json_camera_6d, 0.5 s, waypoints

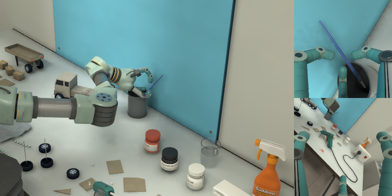R -223 319 1123, 42 -38 83, 90 9 -42, 142, tips 0 -82 147, 71 41 147, -71 41 147. L 9 -40 1931, 81 28 51, 19 70 -69, 36, tips 0 27 133, 22 -13 133, -22 -13 133. Camera 1802, 3 -87 -50
{"right": {"position": [-0.223, 0.319, 1.123], "rotation": [-0.081, -0.921, -0.381, 0.904, 0.093, -0.417], "gripper": 0.142, "thumb": [0.000, -0.082, 0.147], "index": [0.071, 0.041, 0.147], "middle": [-0.071, 0.041, 0.147]}, "left": {"position": [0.009, -0.040, 1.931], "rotation": [0.552, -0.657, -0.513, 0.191, 0.699, -0.689], "gripper": 0.036, "thumb": [0.000, 0.027, 0.133], "index": [0.022, -0.013, 0.133], "middle": [-0.022, -0.013, 0.133]}}

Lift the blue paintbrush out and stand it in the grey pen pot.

{"right": {"position": [-0.223, 0.318, 1.124], "rotation": [-0.081, -0.921, -0.381, 0.904, 0.093, -0.417], "gripper": 0.142, "thumb": [0.000, -0.082, 0.147], "index": [0.071, 0.041, 0.147], "middle": [-0.071, 0.041, 0.147]}, "left": {"position": [-0.018, -0.076, 1.899], "rotation": [0.550, -0.659, -0.514, 0.192, 0.698, -0.690], "gripper": 0.037, "thumb": [0.000, 0.026, 0.133], "index": [0.022, -0.013, 0.133], "middle": [-0.022, -0.013, 0.133]}}
